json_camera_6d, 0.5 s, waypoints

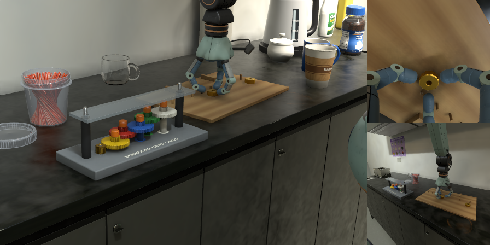R 76 -80 1479, -3 94 34, -36 31 -88, 38, tips 0 -27 133, 24 13 132, -24 13 133. Base. Camera 447, 3 -94 -34
{"arm": {"position": [0.076, -0.080, 1.479], "rotation": [0.931, 0.154, -0.330, -0.363, 0.308, -0.879], "gripper": 0.038, "thumb": [0.000, -0.027, 0.133], "index": [0.024, 0.013, 0.132], "middle": [-0.024, 0.013, 0.133]}, "base": [0.000, 0.000, 0.000]}

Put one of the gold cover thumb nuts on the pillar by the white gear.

{"arm": {"position": [0.076, -0.074, 1.481], "rotation": [0.931, 0.156, -0.330, -0.363, 0.309, -0.879], "gripper": 0.036, "thumb": [0.000, -0.025, 0.133], "index": [0.022, 0.012, 0.132], "middle": [-0.022, 0.012, 0.133]}, "base": [0.000, 0.000, 0.000]}
